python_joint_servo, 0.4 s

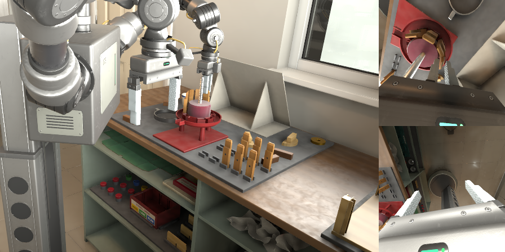R joints 161 51 -113 141 -79 52 -149, 300 -320 328, 0 0 -100, -58 -82 0, 110. L joints 135 46 -130 123 -70 22 132, 441 344 189, 0 1 -100, 46 89 1, 15. Torso joints 680. Base. Camera 363 -1053 598, 1 93 -38, 100 2 8
right.servo_j([2.806, 0.898, -1.979, 2.463, -1.381, 0.915, -2.602])
right.gripper.move(0.110)
left.servo_j([2.364, 0.803, -2.271, 2.140, -1.226, 0.388, 2.308])
left.gripper.move(0.015)
torso.move(0.680)
base.move(0.000, 0.000, 0.000)

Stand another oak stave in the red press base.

right.servo_j([2.803, 0.899, -1.982, 2.458, -1.385, 0.911, -2.610])
left.servo_j([2.469, 0.684, -2.211, 2.009, -1.286, 0.587, 2.239])
left.gripper.move(0.028)
